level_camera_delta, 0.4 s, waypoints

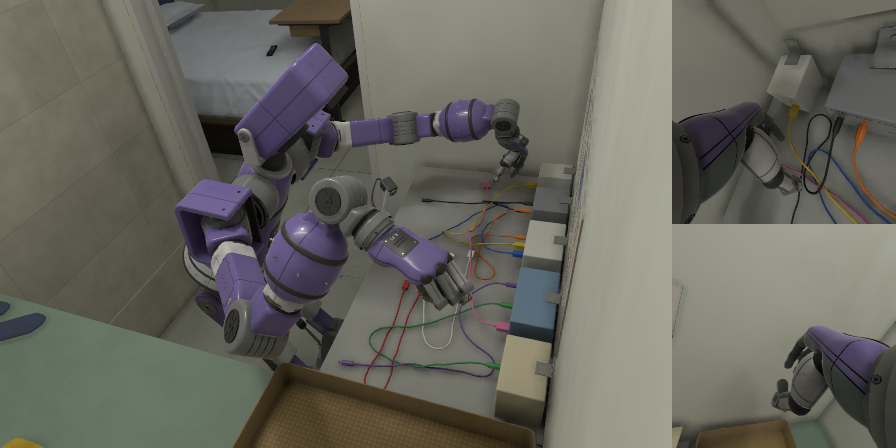R 84 568 504, 40 89 -23, 55 -43 -72, 10, tips 17 29 107, 18 65 108, 7 43 74, -10 41 66. L 373 908 1276, -34 94 -6, -77 -31 -55, 43, tips 15 -4 124, 15 -81 125, 6 -44 74, -10 -40 66. Base. Camera 1015, -9 62 78, 99 15 0

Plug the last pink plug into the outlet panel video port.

R500500500500500500501t500499500i500501500m500500500r500500499 L488502526522528501480t500484500i500511500m500500499r500500500
